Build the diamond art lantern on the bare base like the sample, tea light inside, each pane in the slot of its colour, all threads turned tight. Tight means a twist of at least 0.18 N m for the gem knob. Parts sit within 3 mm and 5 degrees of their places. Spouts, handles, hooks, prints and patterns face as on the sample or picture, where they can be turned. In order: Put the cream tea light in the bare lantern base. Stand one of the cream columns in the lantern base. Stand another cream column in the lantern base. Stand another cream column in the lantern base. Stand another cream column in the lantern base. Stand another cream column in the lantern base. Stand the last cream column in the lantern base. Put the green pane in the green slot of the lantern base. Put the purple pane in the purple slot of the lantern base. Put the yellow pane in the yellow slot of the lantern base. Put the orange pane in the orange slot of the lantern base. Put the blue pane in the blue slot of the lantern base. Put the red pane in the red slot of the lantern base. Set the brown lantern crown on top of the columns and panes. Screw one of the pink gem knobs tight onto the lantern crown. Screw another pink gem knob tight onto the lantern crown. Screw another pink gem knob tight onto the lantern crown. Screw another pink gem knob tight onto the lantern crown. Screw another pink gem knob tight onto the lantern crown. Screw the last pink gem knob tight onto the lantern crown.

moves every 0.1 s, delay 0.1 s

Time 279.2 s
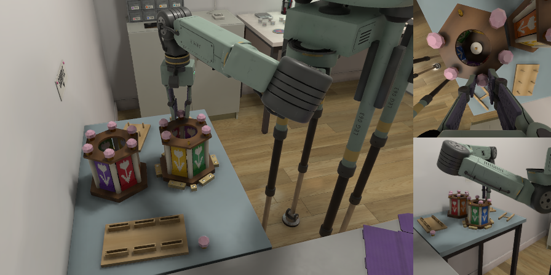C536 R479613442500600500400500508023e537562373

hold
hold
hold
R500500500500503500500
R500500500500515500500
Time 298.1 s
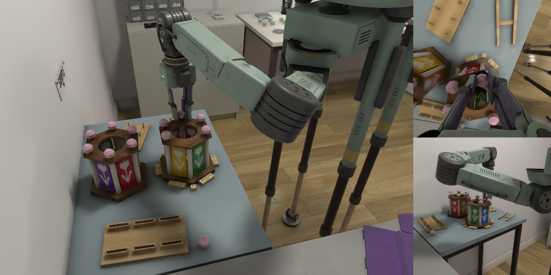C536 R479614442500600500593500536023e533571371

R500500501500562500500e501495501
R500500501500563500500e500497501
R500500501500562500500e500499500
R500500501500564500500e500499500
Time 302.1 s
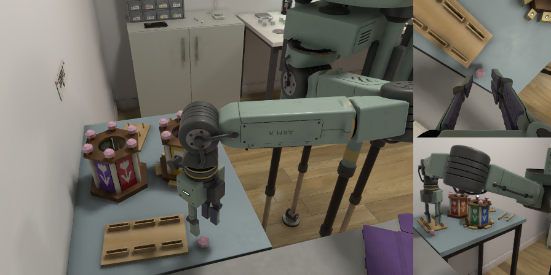C536 R496635359501600501564499577038e585569366

R500510498
R500503500500499500500
hold
R500500500
hold
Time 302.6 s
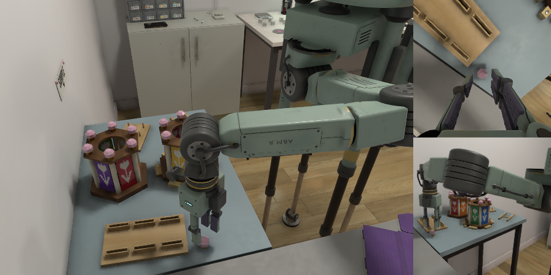C536 R496638358501600500559499581038e585570365

hold
R500508501
R500516501500500501500
R500520500
R500517500
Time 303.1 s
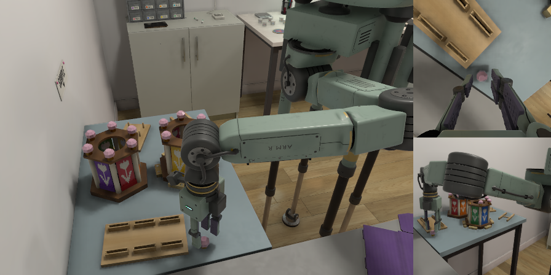C536 R496642358500600500559500580038e585572365

R500513500
R500508500499500500462
R500503500
hold
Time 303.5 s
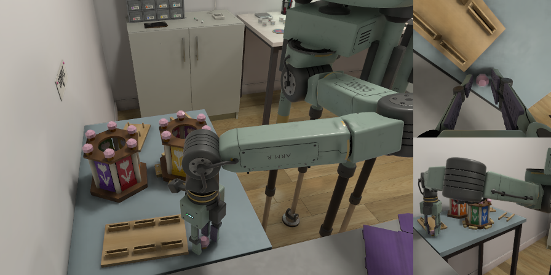C536 R496647358500600500559500580036e585574364

R500500500
hold
hold
hold
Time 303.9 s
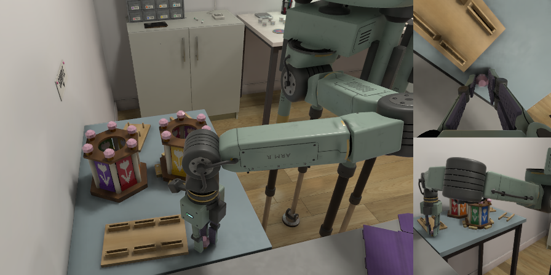C536 R496647358500600499559500580024e585574364

hold
hold
hold
R500493500500498500500
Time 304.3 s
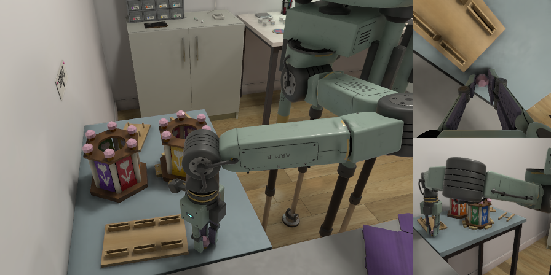C536 R496647358500600499559500580023e585574364

R500485502500494500500
R498473510500484500500
R496465520501473500500
R495460530501461500500e497478506
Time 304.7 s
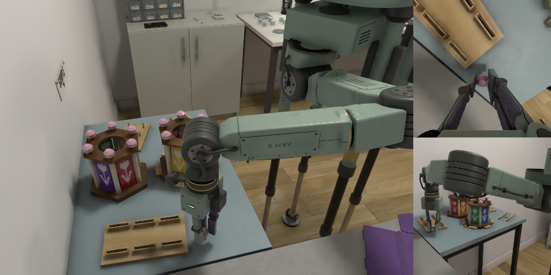C536 R495639361500600499546501589023e585571365

R494462535501453500500e495486504
R494466537501449500500e493494501
R494470537501447500500e490499499
R494473536501447500500e488496500
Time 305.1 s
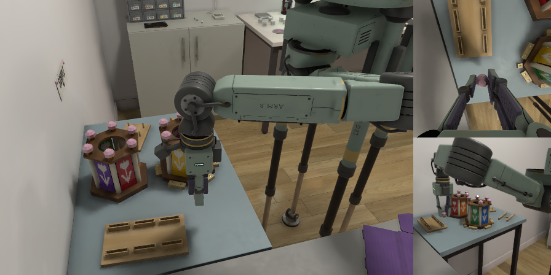C536 R493624375499600500482500598023e584564367

R493474537501447499500e485494500
R493474537501447499500e483491501
R493475539501447500500e482490502
R493476540500449500500e481489503
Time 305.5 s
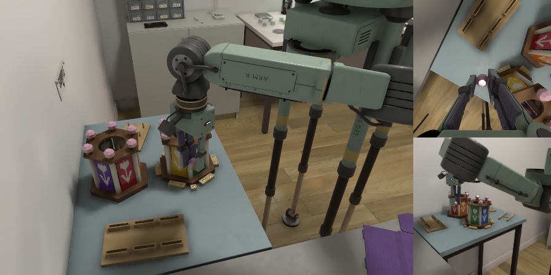C536 R490613391500600500419500559023e578562367

R493476541500451499500e477492502
R493481540501457499500e476493502
R494487535501467500500e477498501
R496497526501478500500e484499501
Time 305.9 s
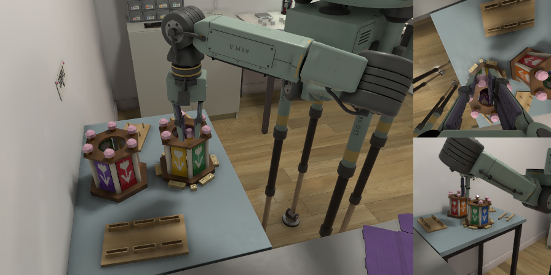C536 R487605407500600500400500499023e569557369

R497505519501485500500e490497502
R498511510500490500500e496497501
R499513504500494500500
R500509501
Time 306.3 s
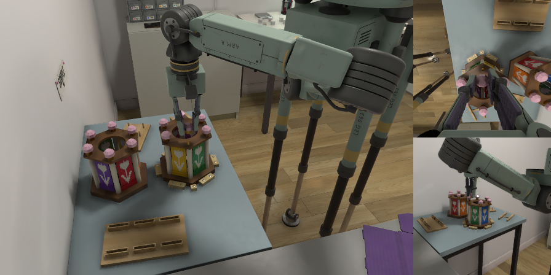C536 R486607414500600500402500479023e564556369

hold
hold
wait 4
R500501499
R500503497
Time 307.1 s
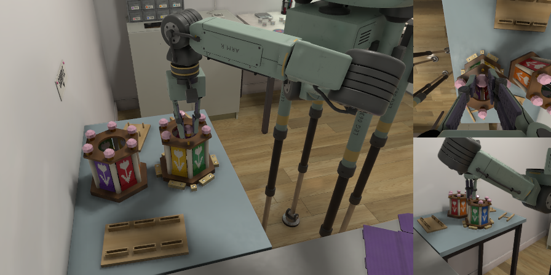C536 R486608414500600500403500478023e564557369

R500504496
R500504495
R500504495499500500500
R500504496
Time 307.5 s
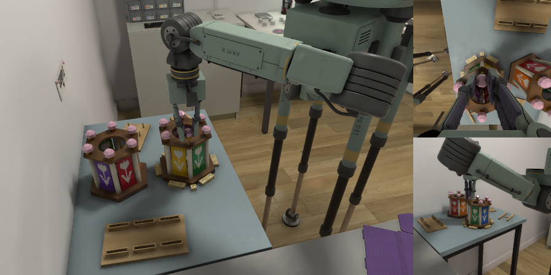C536 R486610412500600500403500478023e565558368

R501505498
R500506499
R500506500
R500506501
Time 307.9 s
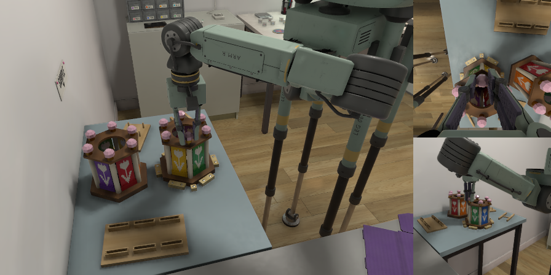C536 R486612411500600500403500478023e565558368

R500506500
hold
hold
R500500499500513500500
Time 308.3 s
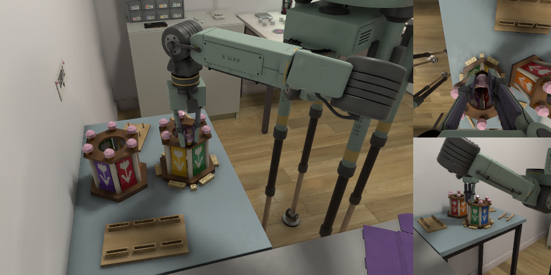C536 R486614412500600500403500478023e565559368

R500500499500529500500
R499500499500545500500
R499501499500555500500e490528491
R499501499500560500500e492522493
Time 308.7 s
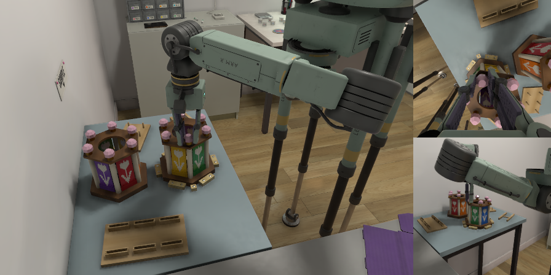C536 R486614412500600500403500524023e563564366

R499501499500562500500e497512496
R499501500500563500500e499505498
R499501500500563500500e499506498
R499501500500563500500e501499500
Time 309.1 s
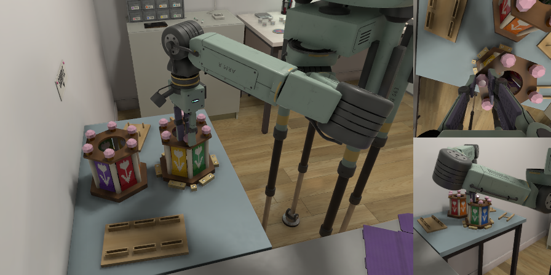C536 R486614412500600500456500590023e561570364

R499501500500564500500e500502499
R499501500500563500500e502498500
R499501500500562500500e500500500
R500501500500563500500e501500500
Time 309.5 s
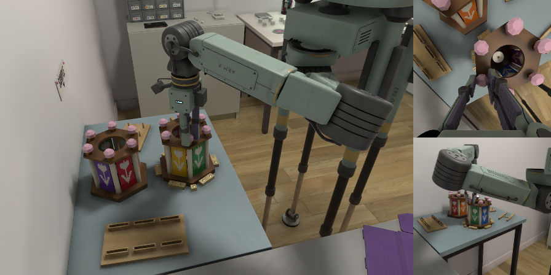C536 R486614412500600500543500590023e561570364

R500501500500562500500e501500500
R500501500500562500500e500502499
R500501500500563500500e501498500
R500501500500563500500e500500500
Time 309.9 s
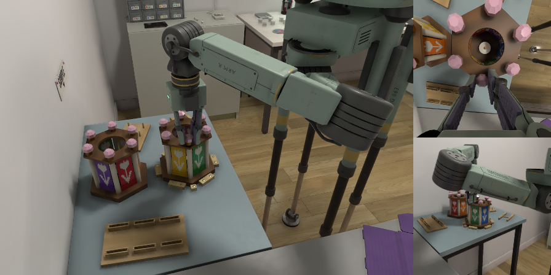C536 R486614412500600500597500524023e561570364

R500501500500563500500e499499501
R500501500500563500500e500501500
R500501500500562500500e500500500
R500501500500563500500e501499500
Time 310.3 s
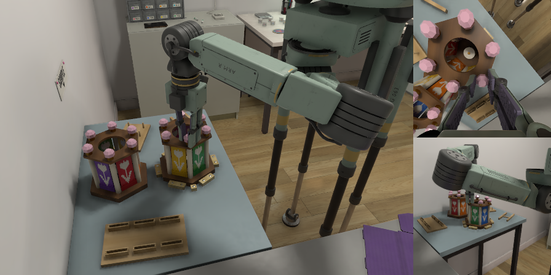C536 R486614412500600500579500439023e561570364

R500501500500561500500e499503499
R500501499500553500500e500500500
R500501499500540500510e503495501
R500501500500522500507
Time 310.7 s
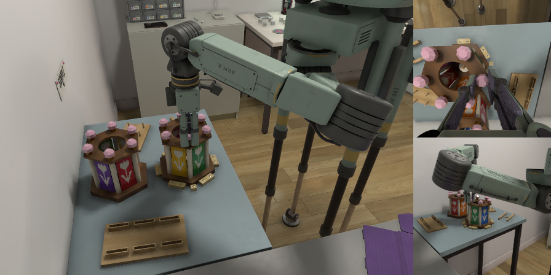C536 R486614412500600500512500401023e561570364

hold
R500500500500501500500
R500499500500499500500
R500499500500491500500
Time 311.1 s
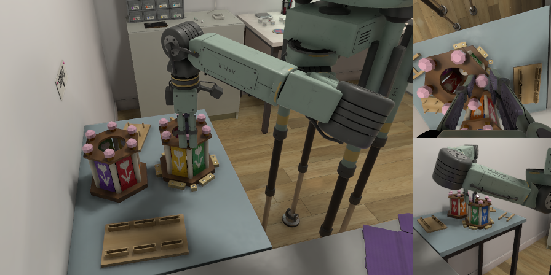C536 R486614412500600500500500400031e561569364

R500500500500479500500
R500500500500461500500
R500500500500447500500
R499500500500440500500e505485505
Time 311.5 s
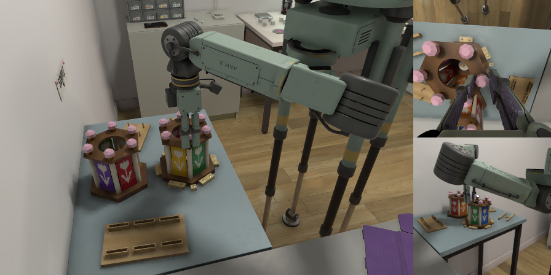C536 R486614412500600500539500408031e563566365

R499500500500437500500e503492503
R499500500500437500500e501497501
R500500500500438500500e500503499
R500500500500438500500e501500500
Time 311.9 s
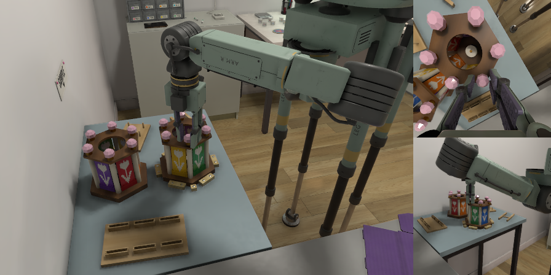C536 R486614412500600500596500472031e564561367

R500500499500439500500e501500500
R500499499499438500500e500503498
R500500500500437500500e501499500
R500500500500437500500e500500500
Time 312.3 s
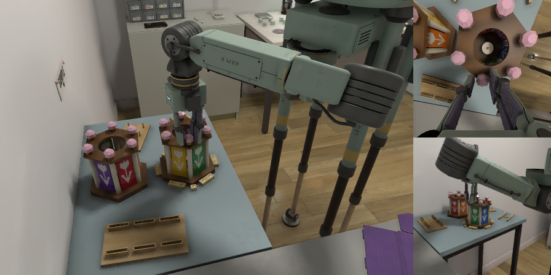C536 R486614411500600500583500556031e564562367

R500500500500438500500e500502499
R500500500500437500500e500500500
R501500500500437500500e500501500
R501500500500437500500e502497501
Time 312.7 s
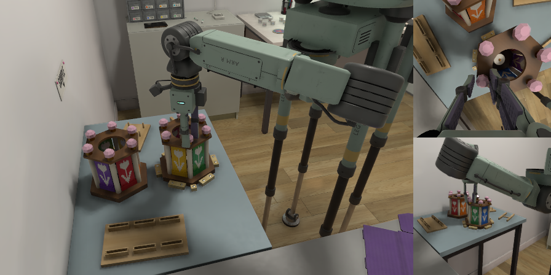C536 R486614411500600500508500600031e564561367

R500500500500438500500e501499500
R500500500500437500500e499502499
R500500500500437500500e500499500
R500500500500437500500e500500500
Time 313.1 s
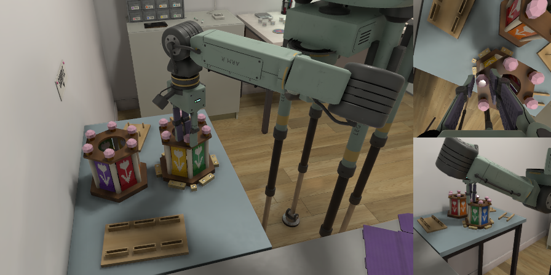C536 R486614412500600500427500569031e564561367

R500500500500441500500e499503499
R500500500500453500500e498506498
R500500500500468500469
R500500501500484500500
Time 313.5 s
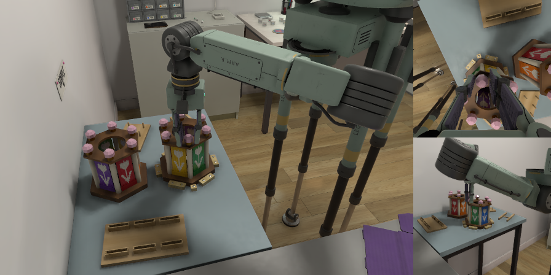C536 R486614411500600500400500501031e564562367

hold
R500500500
hold
hold
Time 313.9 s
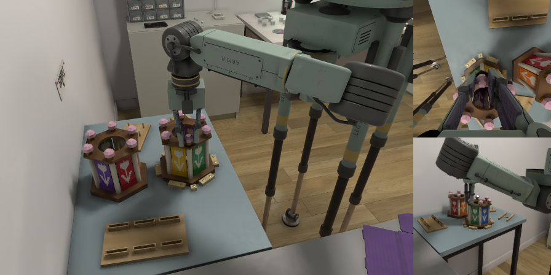C536 R486614412500600500400500492024e564561367

hold
hold
R500500500500501500500
R500500500500509500500
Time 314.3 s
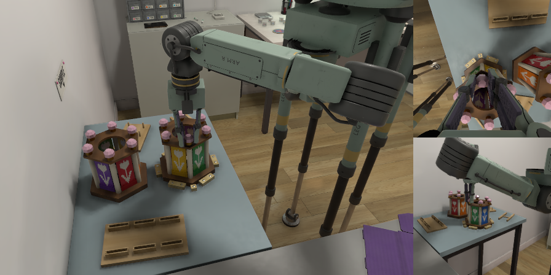C536 R486614412500600500400500492023e564561367

R500500500500521500500
R500500500500538500500e492521493
R500500500500553500500
R500500500500561500500e493517495
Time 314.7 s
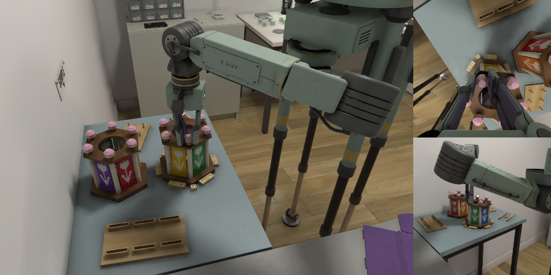C536 R486614411500600500405500531023e563565366

R500500500500562500500e497508498
R500500500500563500500e500500500
R500500500500562500500e500500500
R500500500500562500500e501499500
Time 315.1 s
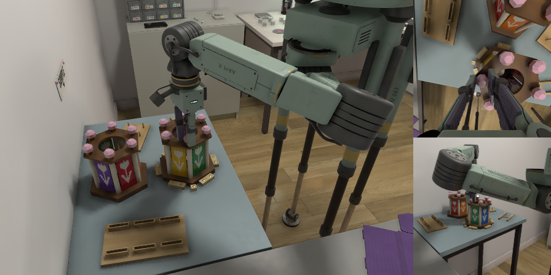C536 R486614412500600500464500593023e561570364

R500500500500562500500e500499501
R500500500500562500500e499501500
R500500499500563500500e500498501
R500500499500563500500e499501500
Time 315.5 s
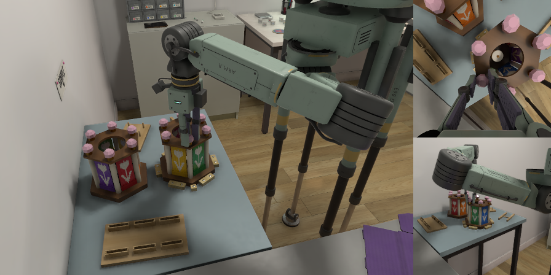C536 R486614412500600500549500587023e561570364

R500500499499563500500e500499500
R500500499499562500500e500499500
R500500499500562500500e500500500
R500500499500562500500e499502500
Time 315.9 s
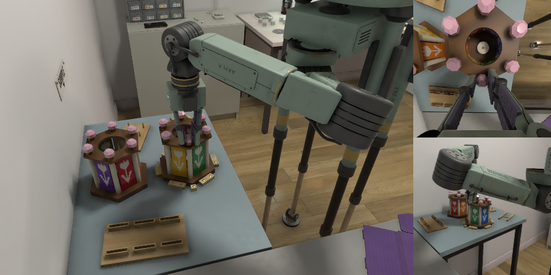C536 R486614412500600500599500517023e561570364

R500500499499563500500e499503499
R499500499500563500500e500499500
R499500499500563500500e499501500
R499500500500563501500e501498501
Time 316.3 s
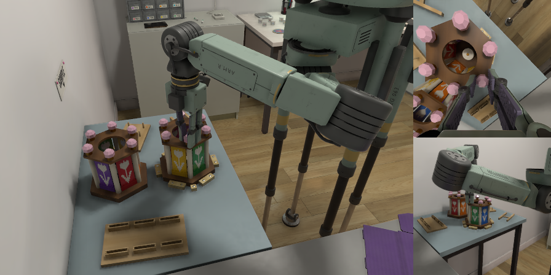C536 R486614412500600500574500433023e561571364

R499500500500559501500e501502499
R499500499500547500500e503496500
R499500499500531500500e502495501
R499500500500516501500
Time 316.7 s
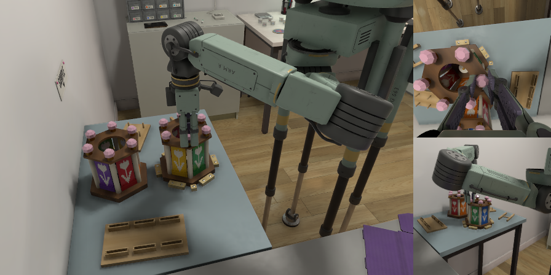C536 R486614412500600500509500400023e561570364

hold
R499500500500501500500
hold
R499500500500500500510
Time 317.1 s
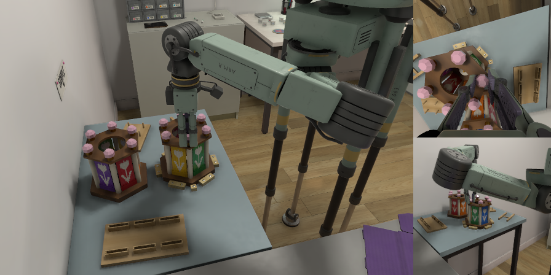C536 R486614412500600500500500400023e561569364

R499500500500500500507
R499500500500498500500
R499500500500490500500
R499499500500479500500
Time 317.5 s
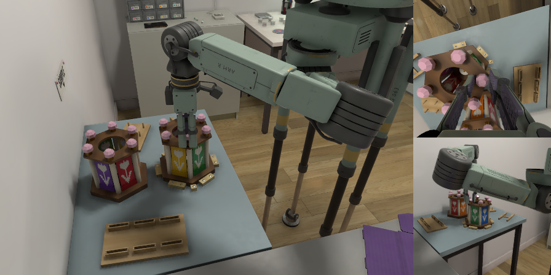C536 R486614412500600500501500400031e561569364

R500499500500461500500
R500500500500447501500
R500500500500439501500e507485505
R500500500500437500500e503491503
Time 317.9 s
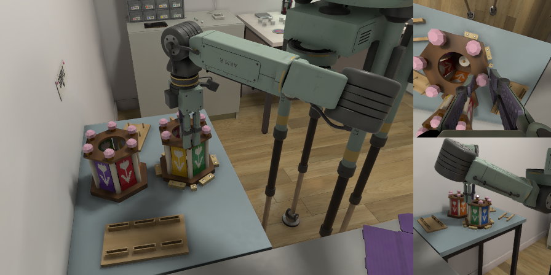C536 R486614412500600500557500418031e563563366

R500500500501438500500e501497501
R500500500501437500500e500503499
R500500500500436500500e502501499
R500500500500437500500e500500500
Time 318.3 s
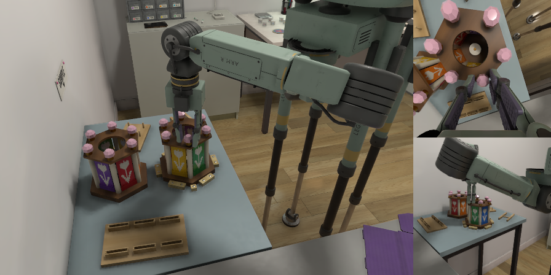C536 R486614412500600500600500492031e564562367

R500500500500437500500e501498501
R500500500500438500500e501499500
R500500499500438500500e499503499
R500500500500438500500e500500500
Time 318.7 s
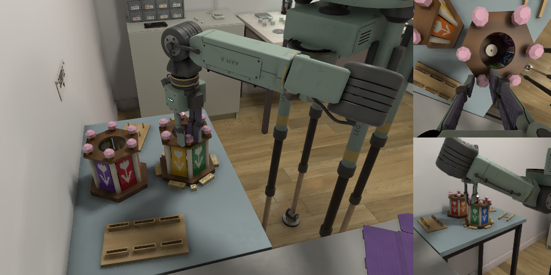C536 R486614412500600500569500573031e564561367

R500500500500437500500e501499500
R500500500500437500500e500502499
R500500500500438500500e501499500
R500500500500438500500e501500500
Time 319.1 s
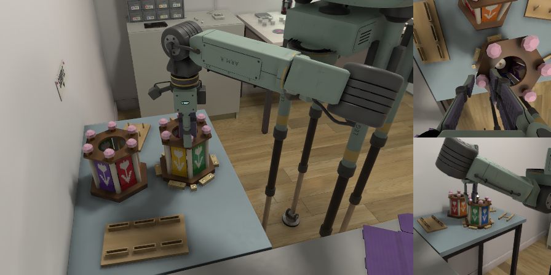C536 R486614412500600500487500599031e564561367

R501499500500437500500e500498501
R500500500500437500500e501499500
R500500500500437500500e500502499
R500500500500440500500e501498501
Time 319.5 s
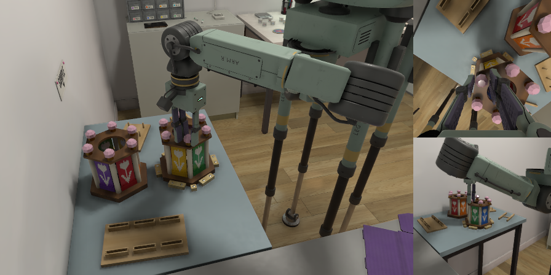C536 R486614412500600500414500551031e564561367

R500500500500453500500e499502499
R500500500500468500469e499504498
R500500501500484500500
R500500500500494500500
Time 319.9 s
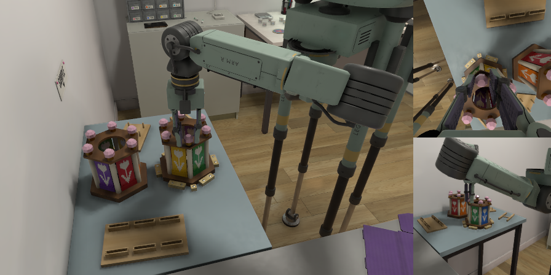C536 R486614412500600500400500494030e564562367

hold
R499500500
hold
hold
